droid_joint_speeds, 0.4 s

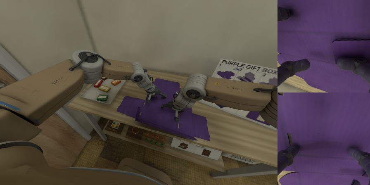R joints 94 1 -108 77 -64 -16 71, 496 -57 17, 38 6 -92, -10 100 2, 82, tips 0 -49 146, 0 49 146. L joints 93 8 -115 66 -34 2 58, 566 37 23, 37 -40 -83, 17 92 -37, 39, tips 0 28 130, 0 -28 131. Torso joints 428. Base. Head 19 45. Camera 102 27 520, 67 23 -71, 33 -94 0

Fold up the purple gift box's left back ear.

[0.00, 0.00, 0.00, 0.00, 0.00, 0.00, 0.00, 0.26, 0.000, 0.000, 0.000, 0.000, 0.000, 0.000, 0.33, 0.29, 0.05, 0.36, -0.35, 0.00, 0.06, 0.68, 0.000, -0.001, -0.004, 0.000, 0.000, 0.000, 0.000, 0.000, 0.000, 0.000, 0.00, 0.00]
